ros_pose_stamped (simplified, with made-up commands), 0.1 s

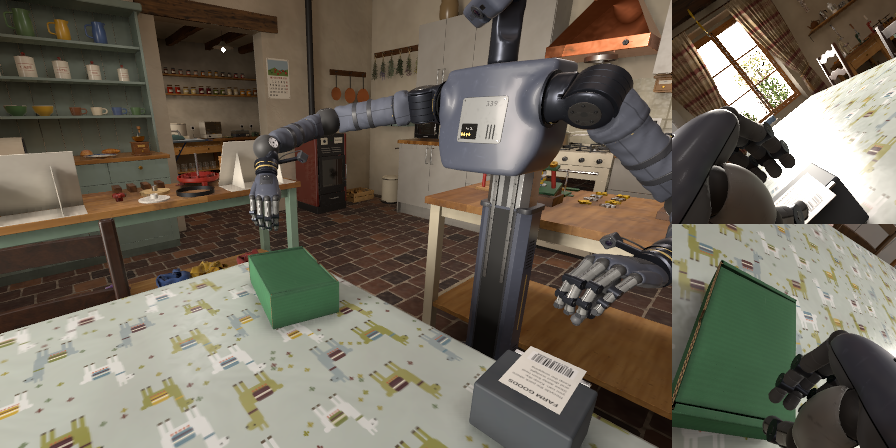R 585 -291 156, 1 2 -100, 50 86 2, 12, tips 15 32 124, 21 58 126, 4 60 125, -12 59 122, -28 61 109. L 402 356 138, 64 -24 -73, -68 27 -68, 30, tips 15 -24 124, 21 -70 126, 4 -69 126, -13 -70 122, -28 -72 109. Base. Camera 974 506 433, -57 -76 -30, -80 60 -1
right_pose: {position: {x: 0.5850, y: -0.2914, z: 0.1562}, orientation: {x: 0.260, y: 0.965, z: 0.010, w: 0.005}}
right_gripper: {position: 0.0117}
right_thumb: {thumb_x: 0.0151, thumb_y: 0.0324, thumb_z: 0.1244}
right_index: {index_x: 0.0208, index_y: 0.0582, index_z: 0.1255}
right_middle: {middle_x: 0.0041, middle_y: 0.0600, middle_z: 0.1253}
right_ring: {ring_x: -0.0124, ring_y: 0.0589, ring_z: 0.1217}
right_little: {little_x: -0.0277, little_y: 0.0609, little_z: 0.1093}
left_pose: {position: {x: 0.4017, y: 0.3562, z: 0.1385}, orientation: {x: -0.524, y: 0.770, z: -0.297, w: 0.211}}
left_gripper: {position: 0.0299}
left_thumb: {thumb_x: 0.0149, thumb_y: -0.0245, thumb_z: 0.1243}
left_index: {index_x: 0.0210, index_y: -0.0696, index_z: 0.1255}
left_middle: {middle_x: 0.0037, middle_y: -0.0692, middle_z: 0.1256}
left_ring: {ring_x: -0.0127, ring_y: -0.0699, ring_z: 0.1218}
left_little: {little_x: -0.0278, little_y: -0.0719, little_z: 0.1092}
base: {forward: 0.0000, left: 0.0000, turn_left: 0.000}

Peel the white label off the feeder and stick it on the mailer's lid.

right_pose: {position: {x: 0.5920, y: -0.3013, z: 0.1570}, orientation: {x: 0.239, y: 0.971, z: 0.002, w: 0.002}}
right_gripper: {position: 0.0036}
right_thumb: {thumb_x: 0.0161, thumb_y: 0.0439, thumb_z: 0.1209}
right_index: {index_x: 0.0208, index_y: 0.0528, index_z: 0.1235}
right_middle: {middle_x: 0.0041, middle_y: 0.0575, middle_z: 0.1243}
right_ring: {ring_x: -0.0124, ring_y: 0.0575, ring_z: 0.1216}
right_little: {little_x: -0.0274, little_y: 0.0595, little_z: 0.1093}
left_pose: {position: {x: 0.3953, y: 0.3684, z: 0.1332}, orientation: {x: -0.537, y: 0.752, z: -0.309, w: 0.223}}
left_gripper: {position: 0.0309}
left_thumb: {thumb_x: 0.0150, thumb_y: -0.0243, thumb_z: 0.1244}
left_index: {index_x: 0.0210, index_y: -0.0695, index_z: 0.1255}
left_middle: {middle_x: 0.0038, middle_y: -0.0690, middle_z: 0.1255}
left_little: {little_x: -0.0278, little_y: -0.0721, little_z: 0.1092}
